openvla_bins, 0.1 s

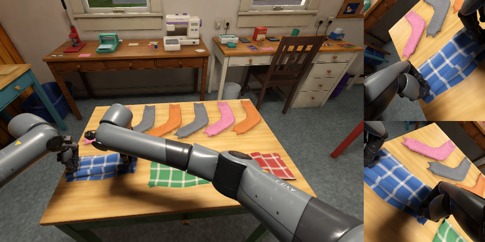R -208 155 644, 8 96 27, -19 -25 95, 0, tips 16 40 124, 24 51 125, 6 49 124, -14 43 56. L -398 175 621, 4 96 29, 9 29 -95, 0, tips 15 -39 124, 23 -46 123, 6 -47 125, -14 -43 56. Base. Head -5 41. Camera 688, 0 -75 -66

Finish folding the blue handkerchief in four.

128 129 130 125 128 128 0 128 128 128 128 128 128 128 128 128 128 128 128 128 129 130 128 128 128 0 128 128 128 128 128 128 128 128 128 128 128 128 128 128 128 128 128
